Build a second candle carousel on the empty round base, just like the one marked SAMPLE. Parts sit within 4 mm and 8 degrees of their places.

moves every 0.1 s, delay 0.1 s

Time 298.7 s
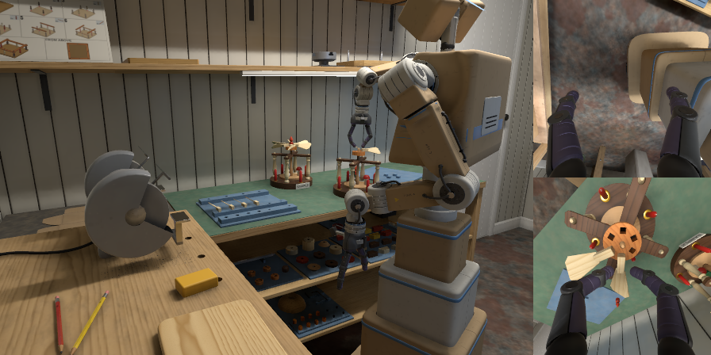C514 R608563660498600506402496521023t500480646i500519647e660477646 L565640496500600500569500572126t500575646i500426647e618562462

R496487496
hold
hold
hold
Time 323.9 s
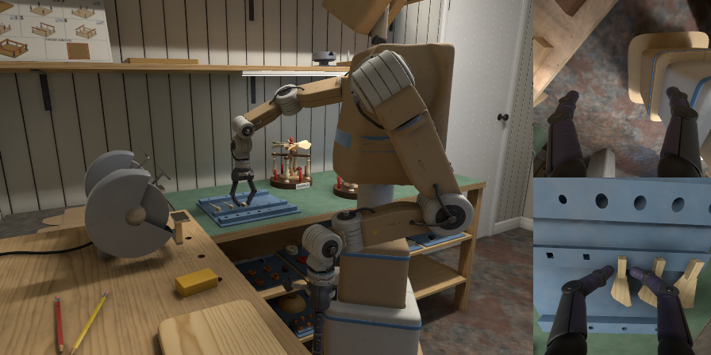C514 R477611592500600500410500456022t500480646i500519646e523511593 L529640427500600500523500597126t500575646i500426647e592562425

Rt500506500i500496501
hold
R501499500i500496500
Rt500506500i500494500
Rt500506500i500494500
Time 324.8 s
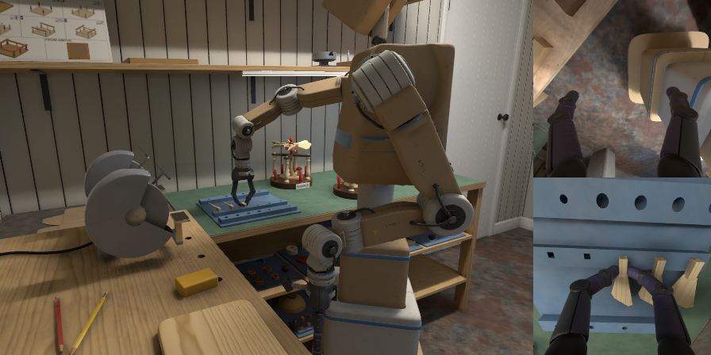C514 R477611592500600500410500456007t500489646i500513647e524510593 L529640427500600500523500597126t500575646i500426647e592562425

R501485499t500521488i500470482
R501483500i500470484
R501482500i500471484
R502482499
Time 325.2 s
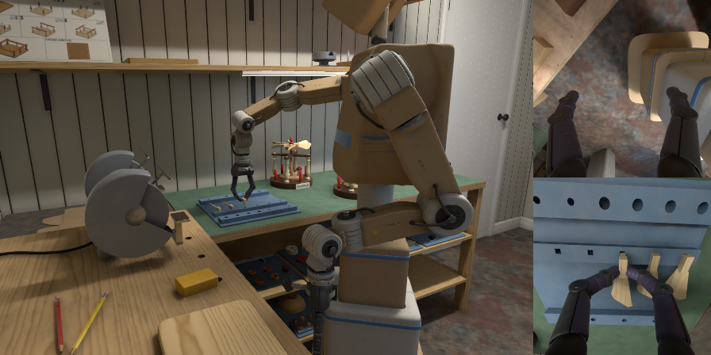C514 R477605593500600500410500456005t500490645i500512646e524506595 L529640427500600500523500597126t500575646i500426647e592562425

R501487499
hold
R501498499
hold
hold
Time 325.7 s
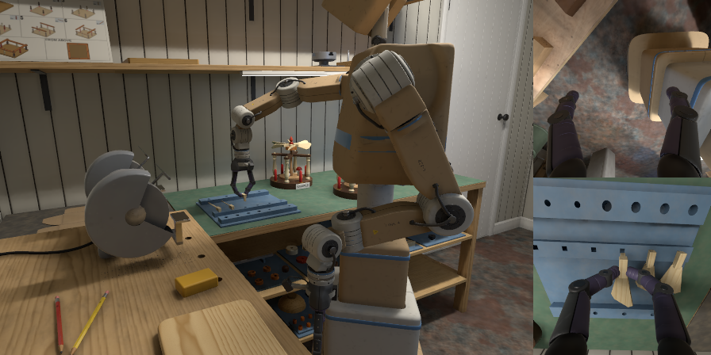C514 R477602592500600500410500456005t500490645i500512646e525504596 L529640427500600500523500597126t500575646i500426647e592562425

R501491496
R501481493500498500500
R501470491501489501500
R502465491501479501500
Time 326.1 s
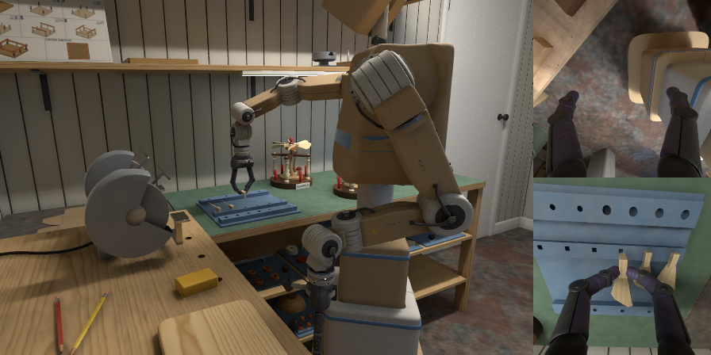C514 R477596590499600500413500451005t500490645i500512646e525500598 L529640427500600500523500597126t500575646i500426647e592562425

R501462492500470501500
R501464495500467500500
R500465498500465500500
R500466501500465501500e505472500
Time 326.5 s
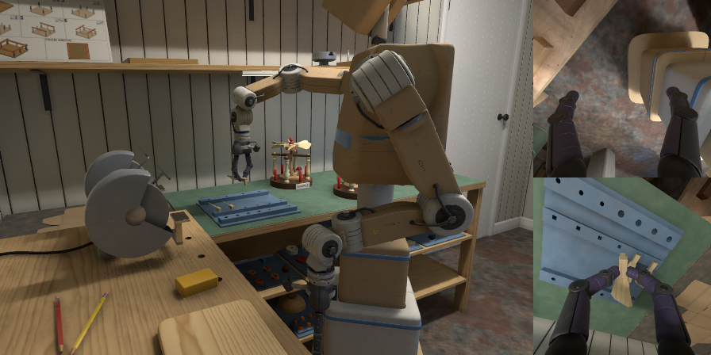C514 R477581588498600500444499417005t500490645i500512646e527488599 L529640427500600500523500597126t500575646i500426647e592562425

R500466506500466501500e506476501
R500465509500466501500e507479502
R500466514500467501500e507481502
R499466518500469501500
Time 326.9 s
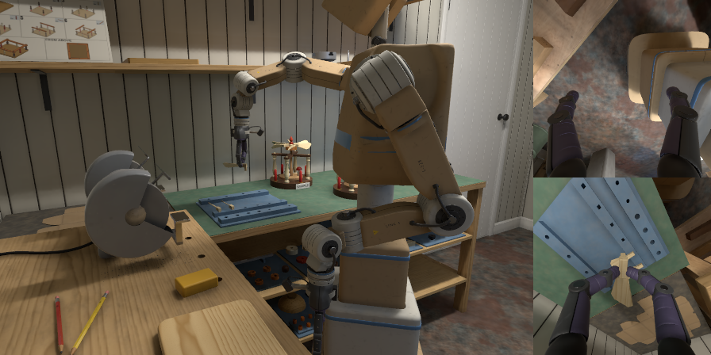C514 R476567592496600498489498401005t500490645i500512646e530479601 L529640427500600500523500597126t500575646i500426647e592562425

R500471518500481500500
R500477515500492500500
R500487509
hold
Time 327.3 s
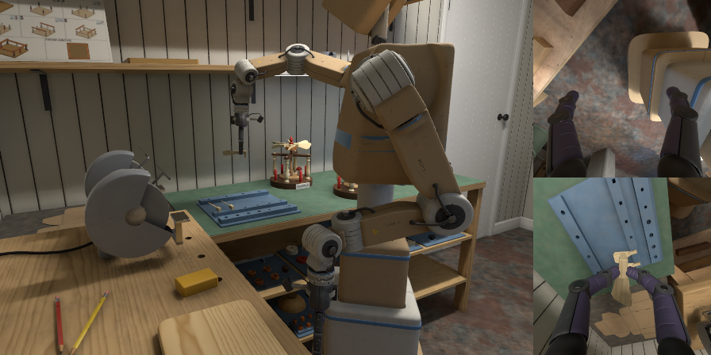C514 R476558599496600497507498400005t500490645i500512646e532474601 L529640427500600500523500597126t500575646i500426647e592562425

hold
hold
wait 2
B497496496
B491489489
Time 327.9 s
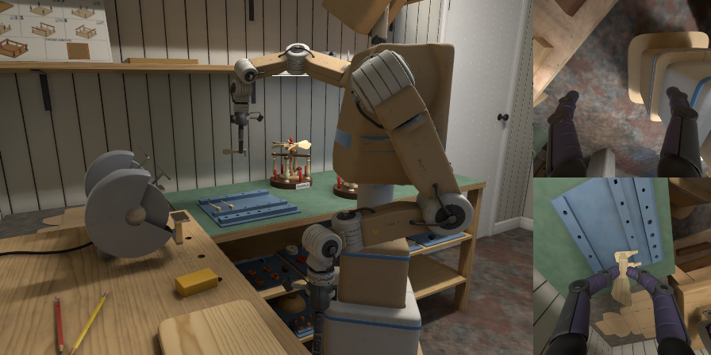C514 R476558599496600498507498400005t500490645i500512646e533474601 L529640427500600500523500597126t500575646i500426647e592562426

B484481481
B477474472
B472468466
B467462460
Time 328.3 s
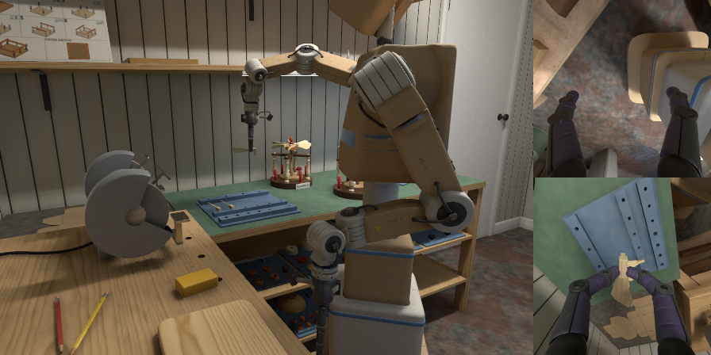C514 R492558611496600498500498400005t500490645i500512646e552473612 L534640437500600500529500596126t500575646i500426647e598562432

B464459456
B461457453
B460456452
B462457454
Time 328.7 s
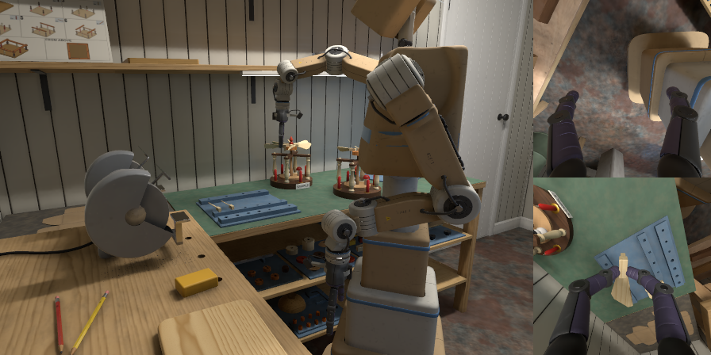C514 R527558634496600498488498401005t500490645i500512646e587474627 L547640456500600500541500591126t500575646i500426647e610562443

B464458456
B468463461
B472468467
R499498497 B478474473
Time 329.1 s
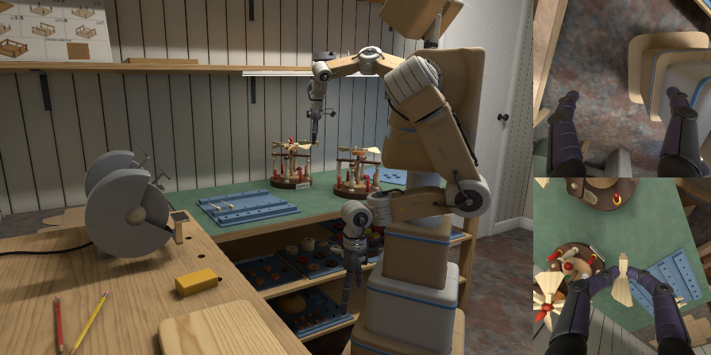C514 R563559651495600499476498403005t500490645i500512646e619474636 L561640472500600499552501586126t500575646i500426647e621562451

B484481481
B492490490
hold
hold
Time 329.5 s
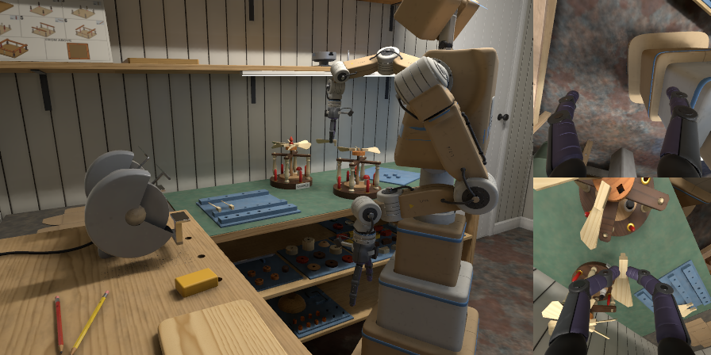C514 R578558657495600499471498404005t500490645i500512646e630474638 L567640478500600500556500583126t500575646i500426647e625562454

hold
hold
hold
hold
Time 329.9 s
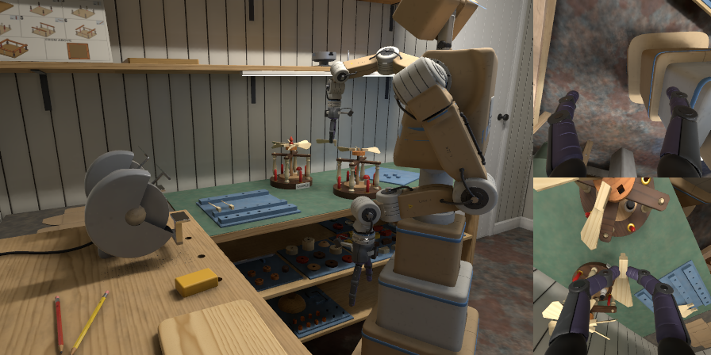C514 R577558657495600499471498404005t500490645i500512646e630474639 L567640478500600500556500583126t500575646i500426647e625562453

hold
R507499496
R515501494500498500500
R521501493500491501500
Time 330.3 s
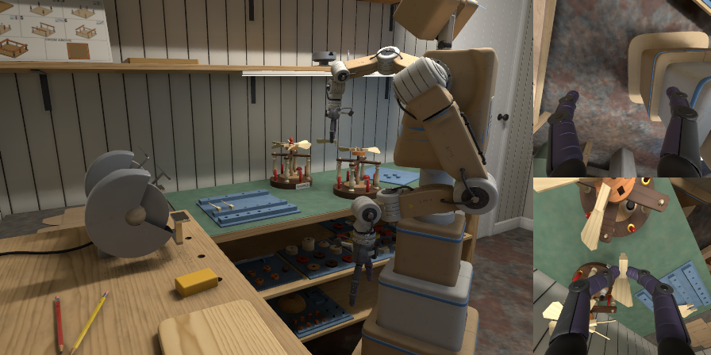C514 R578559656496600499472498404005t500490645i500512646e633473640 L566640478500600500556500583126t500575646i500426647e625562454

R524502492500482501500
R524502492500474500500e523501511
R523502492499471500500
R523502491499473500500
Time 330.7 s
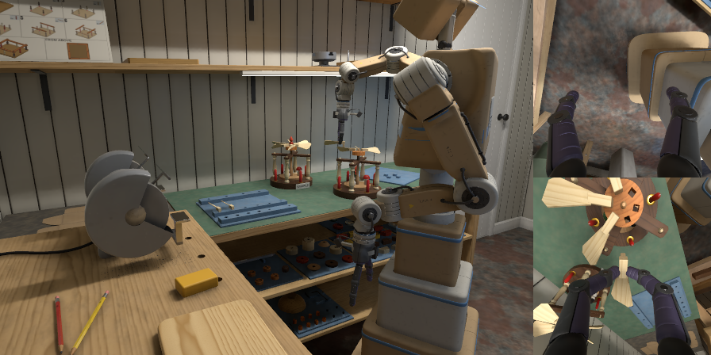C514 R588560653495600498499498400005t500490645i500512646e644473645 L567640478500600500556500583126t500575646i500426647e625562453

R524502491499478500500
R521501492500487500500
R517501493
R510500496500499500500
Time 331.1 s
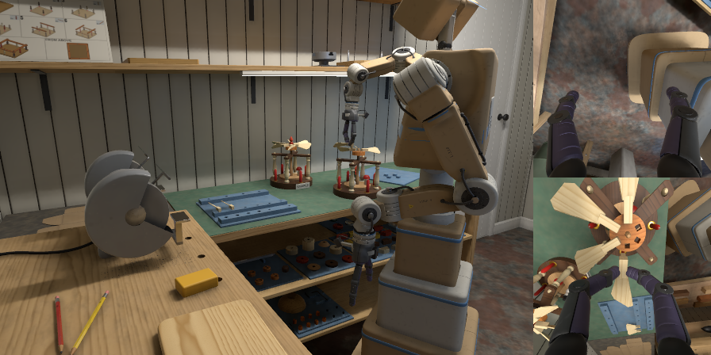C514 R597561650495600496525498403005t500490645i500512646e652473648 L567640478500600500556500583126t500575646i500426647e625562453

hold
hold
hold
hold
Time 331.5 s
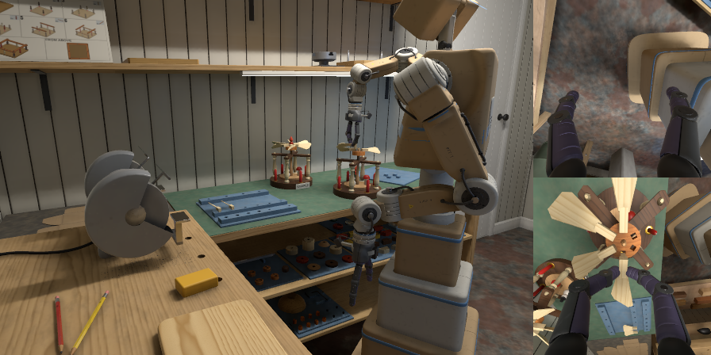C514 R598562650495600496526497403005t500490645i500512646e653473648 L567640478500600500556500583126t500575646i500426647e625562453

hold
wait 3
R500501498499499500500
R500504497499497500500
R500504497
